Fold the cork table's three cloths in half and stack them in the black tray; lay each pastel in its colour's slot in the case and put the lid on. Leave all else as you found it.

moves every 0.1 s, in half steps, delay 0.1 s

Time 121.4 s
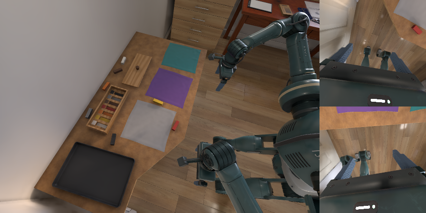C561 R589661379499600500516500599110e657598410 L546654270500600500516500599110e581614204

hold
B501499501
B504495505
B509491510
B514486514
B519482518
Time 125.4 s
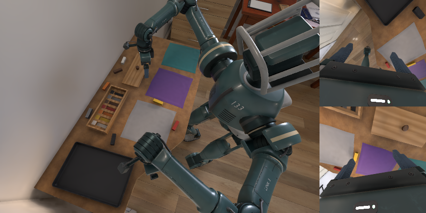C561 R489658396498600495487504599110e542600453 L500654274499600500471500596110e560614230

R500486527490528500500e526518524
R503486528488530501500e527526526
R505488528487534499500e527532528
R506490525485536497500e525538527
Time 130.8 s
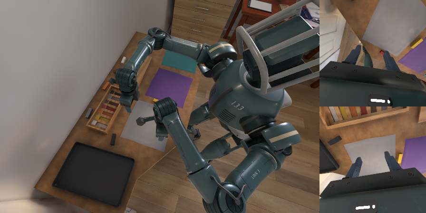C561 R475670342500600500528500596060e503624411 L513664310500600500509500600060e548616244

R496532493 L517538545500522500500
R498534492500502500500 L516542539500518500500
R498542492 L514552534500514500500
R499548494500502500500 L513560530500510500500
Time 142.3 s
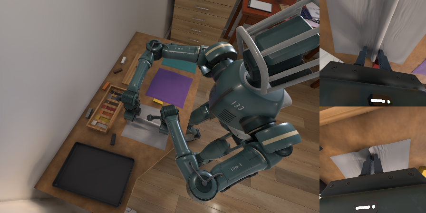C561 R475700339499600500531501595009e502638409 L520700322500600500531500595033e542634251

R500492502
R500490500
R500490498
R500492498
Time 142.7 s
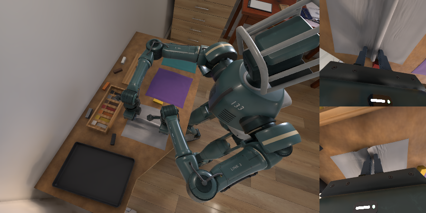C561 R475699340500600500531500595009e503637409 L520700322500600500531500595033e542634251

R500496498500500500509
R499500496
R497500495500500500511
R496500493
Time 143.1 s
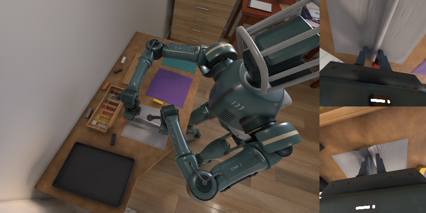C561 R475698339500600500531500595018e502637409 L520700322500600500531500595033e542634251

R498500492500500500508
R498500492
R499500494
R499500496
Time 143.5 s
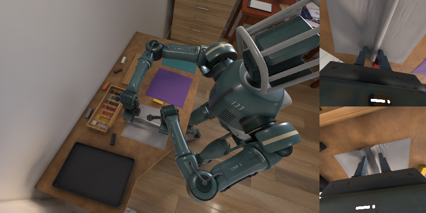C561 R474698337500600500531500595033e502637407 L520700322500600500531500595033e542634251

hold
hold
hold
R500504500 L500502500
R500510500 L500504500
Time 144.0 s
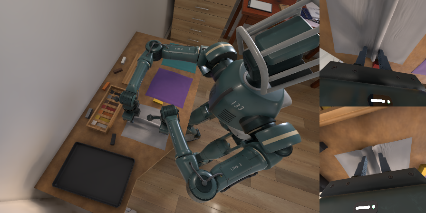C561 R474698337500600500531500595033e502637407 L520700322500600500531500595033e542634251

R500514500 L500508500
R500514500 L500508500
R500514500 L500510500
R500514500
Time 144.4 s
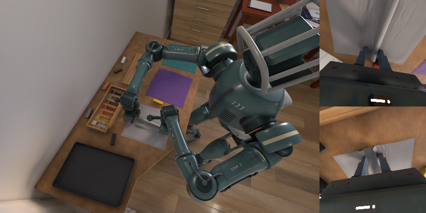C561 R474700337499600500531500595033e502638406 L520701322500600500531500595032e542634251

L500508500
R500512502
R500510502
hold
R500508500
L500506500
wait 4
R500510502500500498495 L500508500500500500496
hold
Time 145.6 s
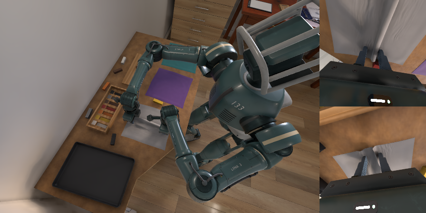C561 R474700337499600500531501595032e502638407 L520701322500600500531500595032e542634251

R500508502
R500508500502500500500
R500510500502500500495 L500506498498500500494
hold
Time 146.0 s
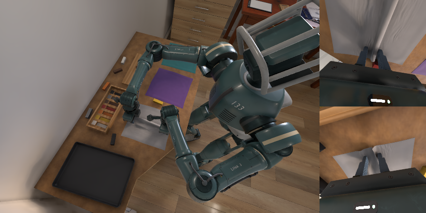C561 R474700337499600500531501595025e502638406 L520701323500600500531500595025e542634251

L500508498
R501508504
R501510504501500498494 L500508498500500498495
hold
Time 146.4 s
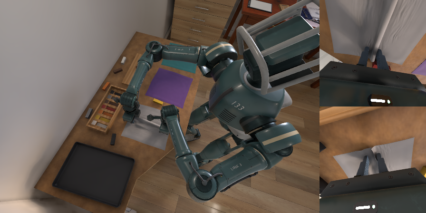C561 R474700337500600500531501595019e502638406 L520701323500600500531500595019e542634251

hold
hold
R501510504502500500495 L500508498498500500495
hold
hold
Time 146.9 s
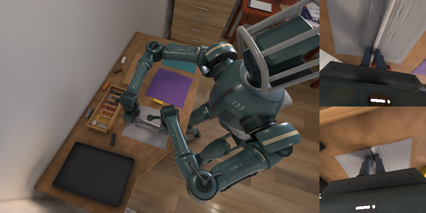C561 R474700337499600500531501595015e502638406 L520701323500600500531500595015e542634252

L499508496500500500500
R501510504501500498495 L499508496500500500495
hold
hold
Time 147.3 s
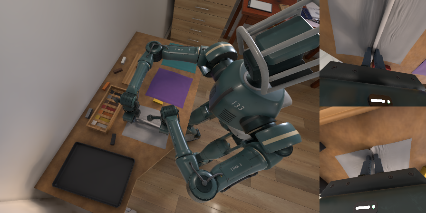C561 R474700337500600500531501595010e502638406 L520701323500600500531500595010e542634251

hold
R501510504502500500497 L500508498500500500497
hold
hold
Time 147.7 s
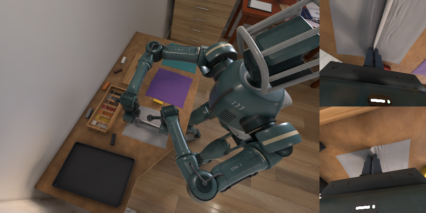C561 R474700336499600500530501595005e502638406 L520701323500600500531500595005e542634251

hold
R501512504501502498495 L500508498498500499495
hold
R499510504
L500506500500500500500
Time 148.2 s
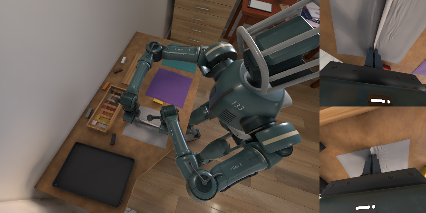C561 R474700336500600500531500595003e502638406 L520701323500600500531500595002e542634252

L500508500
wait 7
R501502504 L500498500
R499492504 L500488500
R499476504500500500500 L500474500
R500462500 L500462500
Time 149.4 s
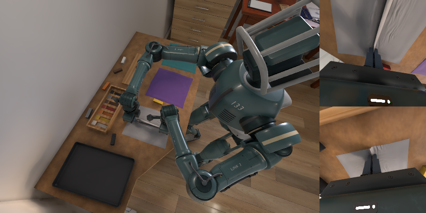C561 R474699337500600500531500595003e502637406 L520699323500600500531500595002e542633251

R500454498 L500454498
R498448499498500500500 L500450498498500500500
R497444497496500501500 L497444497494500501500
R495442497495500503500 L497442497492500502500
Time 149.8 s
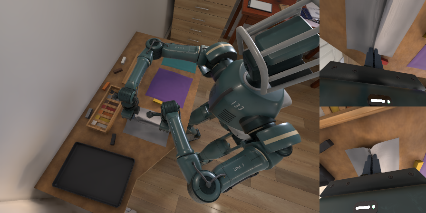C561 R474688337500600499531501595003e502633407 L519688322500600499531501595002e542627251

R492444494493500504500 L495444495494500501500
R492448492492500502500 L492448492494500501500
R489456490494500501500 L492454492492500502500
R489464490492500502500 L492464492492500502500
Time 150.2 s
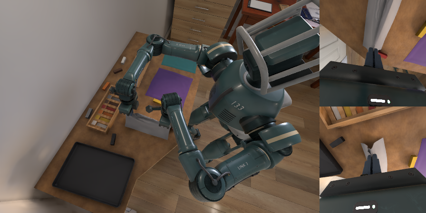C561 R472676335498600494531507595003e502628407 L518676321498600494531507595002e543620253

R487472489489500505500 L487472489488500503500
R484478485485500506500 L484476485484498504500
R479482482483500506500 L481480482483498506500
R476482479483498506500 L476480479481500507500
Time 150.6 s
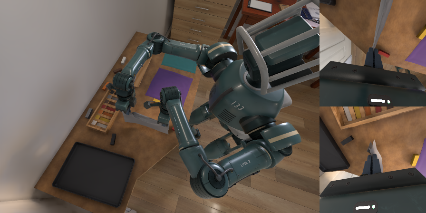C561 R469670332495599484530516594003e503627409 L515670318496599484530516594002e542615256

R472484476483498506500 L472480476481500505500
R469484475481500505500 L469482475483498504500e503468520
R464484472481500505500 L464484472483498506500e509456519
R460484469483498506500 L462484470483500506500e507466519
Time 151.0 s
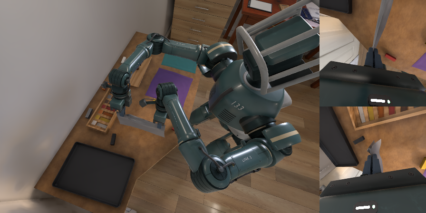C561 R463666327492595471529530591003e502628407 L509666313492595471528530591002e543608260

R457488467483498506500 L460486469483500506500
R455490466483500506500 L455486466483498506500
R450488463483500506500 L452488462483498506500e503478520
R447488459481500507500 L449488461481500507500e502474526
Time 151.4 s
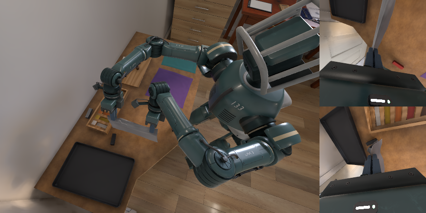C561 R453663320488591459526542587003e501630401 L499663305488590459526543587002e543604264

R445492458481500507500 L445488460481500507500e498488525
R443494458483500506500 L443492460483498504500e495502522
R445494460485500506500 L445494460484498504500
R450494463485500508500 L450496465485500506500
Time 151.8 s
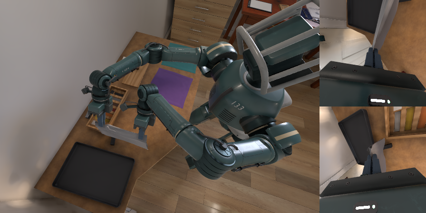C561 R441661310486584448524554580003e501631390 L487660296486584447524555580002e542603269

R460496471489500507500 L460498471489500505500
R470498478493500504500 L473500480493500504500
R485498489 L485500489
R495498497498500500500 L495500497498500500500
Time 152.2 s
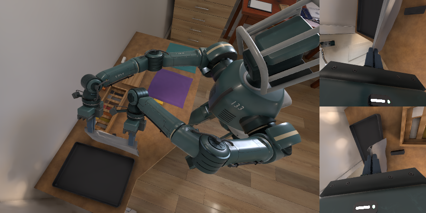C561 R434661304483579442522561576003e502631381 L479660291483579441522561576002e541605271

L500500500
hold
hold
hold
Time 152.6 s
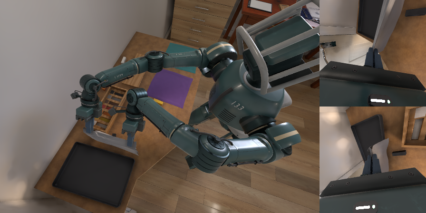C561 R433661304483579441522561576003e502631381 L479660291483579441522561576002e541605271

hold
hold
hold
hold
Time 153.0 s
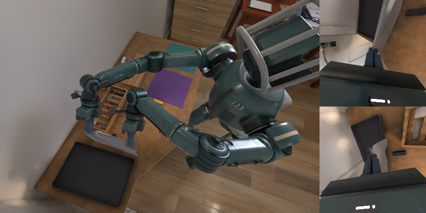C561 R433661304483579441522561576003e502631381 L479660291483579441522561576002e541605271

B500501500
B501502500
B503502500
B504503500
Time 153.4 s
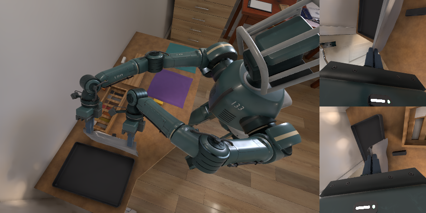C561 R433660304483579441522561576003e502631380 L479660290483579441522561576002e541605271

B504504500
B505505500
B506505501
B506506501
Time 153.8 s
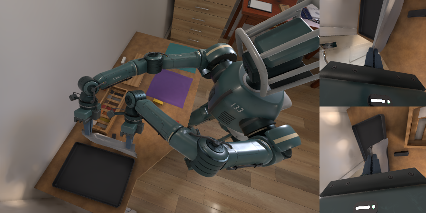C561 R432660301483579441522561576003e500631377 L477660288483579441522561576002e540605268

B507507500
B507507500
B507507500
B507507501
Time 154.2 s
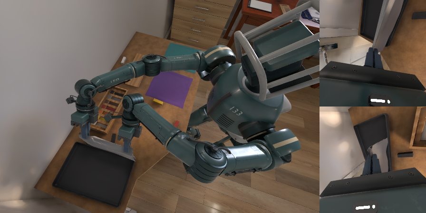C561 R430661297483579441522561576003e498631373 L475660284483579441522561576002e538605264

B508507501
B508507500
B507506500
B506506500
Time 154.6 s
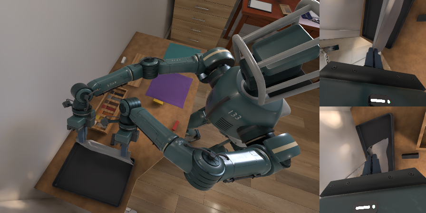C561 R427661293484579441522561576003e496631369 L473660280483579441522561576002e535605260

B506506501
B506505501
B505505500
B504504500
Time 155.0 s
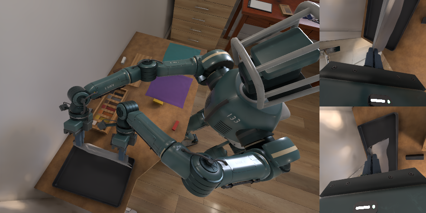C561 R426661290484579441522561576003e494631366 L471660276484579441521561576002e534605257

B503503500
B503502500
hold
hold
